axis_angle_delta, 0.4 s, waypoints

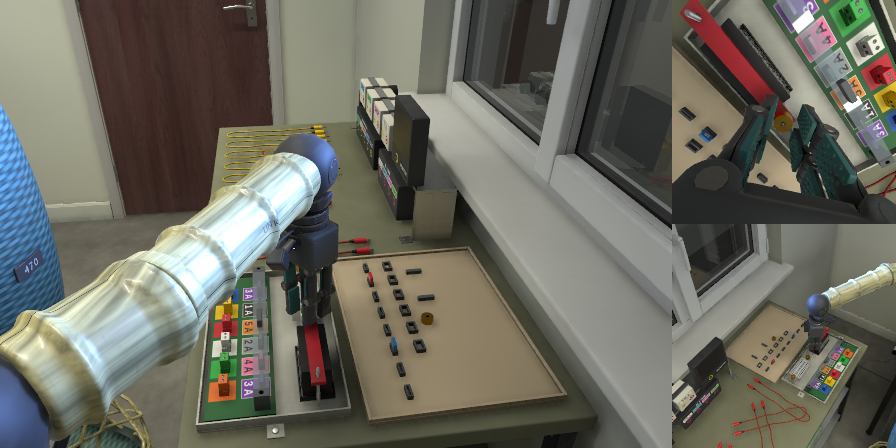R 647 27 88, 0 0 -100, -81 59 0, 26. Base. Camera 804 -604 620, -15 84 -51, 98 18 0

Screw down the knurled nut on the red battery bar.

position: 0.0 0.0 -0.1; rotation: 0.07 0.16 -0.98 0.3; gripper: 0.0
base: 0.1 0.0 0.0
